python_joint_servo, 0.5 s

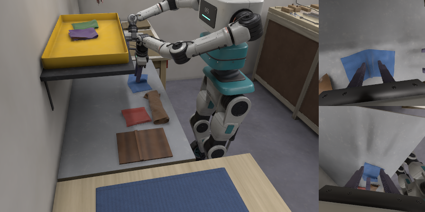R joints 61 70 -79 77 -58 68 -97, 463 -366 87, 7 58 -81, -100 2 -7, 61. L joints 64 -14 -82 55 58 -73 69, 475 -182 42, 14 -21 -97, -2 -98 21, 46. Torso joints 404. Base. Camera 657 1172 756, -19 -80 -56, -97 22 1
right.servo_j([1.064, 1.223, -1.372, 1.335, -1.018, 1.189, -1.690])
right.gripper.move(0.061)
left.servo_j([1.110, -0.252, -1.438, 0.967, 1.008, -1.268, 1.211])
left.gripper.move(0.046)
torso.move(0.404)
base.move(0.000, 0.000, 0.000)

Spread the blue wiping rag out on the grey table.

right.servo_j([1.064, 1.223, -1.372, 1.337, -1.020, 1.189, -1.691])
left.servo_j([1.081, -0.262, -1.449, 0.931, 0.991, -1.233, 1.196])
